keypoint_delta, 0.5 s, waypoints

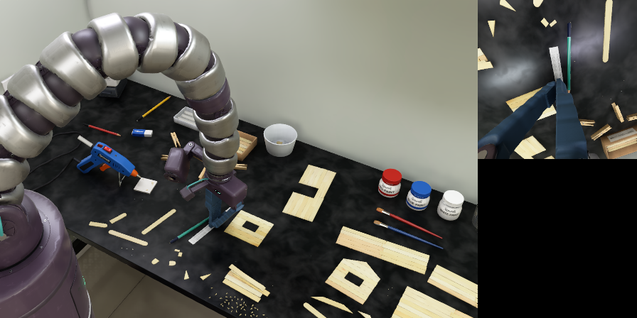R -61 1045 923, -7 100 7, -74 -10 67, 0. Camera 1807, 0 67 75, 100 0 0

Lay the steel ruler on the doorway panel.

R510505485504499495493499496
